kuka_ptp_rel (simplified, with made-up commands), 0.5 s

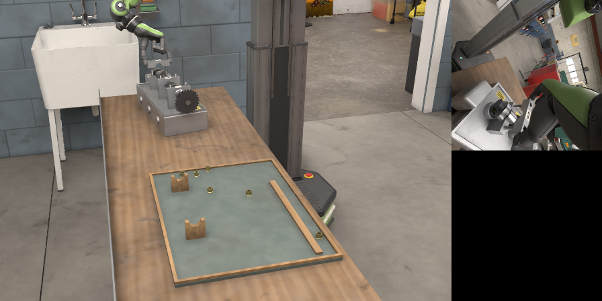R joints -61 91 44 84 -2, 253 -624 1031, 50 3 -87, -5 100 0, 51, tips 15 4 125, 15 94 126, 6 46 63, -10 43 56. Torso joints 843. Base. Camera 2120 -957 1562, -86 27 -43, 31 95 -1

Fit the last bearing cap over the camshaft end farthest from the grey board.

PTP_REL {A1 0.03, A2 0.02, A3 -0.11, A4 0.18, A5 0.03}
GRIP(35.7)
SET_torso({t1 -11.1})
